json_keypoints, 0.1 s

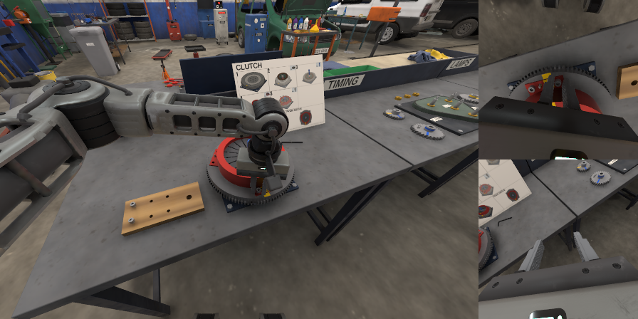R 343 -530 229, 76 -7 -64, -9 -100 0, 60. L 384 -52 75, 0 0 -100, 14 99 0, 17. Base. Head 0 44. Camera 122 0 438, 72 0 -70, 0 -100 0
{"right": {"points": [251.5, -522.1, 305.9, 346.7, -490.8, 228.9, 339.6, -570.1, 228.9]}, "left": {"points": [384.6, -51.8, 195.3, 386.8, -33.9, 75.2, 381.7, -70.4, 75.3]}, "base": [0.0, 0.0, 0.000], "head": [0.000, 0.769]}

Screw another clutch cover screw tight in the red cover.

{"right": {"points": [251.7, -522.2, 305.8, 346.9, -490.9, 228.8, 339.8, -570.2, 228.9]}, "left": {"points": [384.6, -52.0, 194.2, 387.5, -29.3, 74.2, 381.0, -75.4, 74.3]}, "head": [0.002, 0.769]}
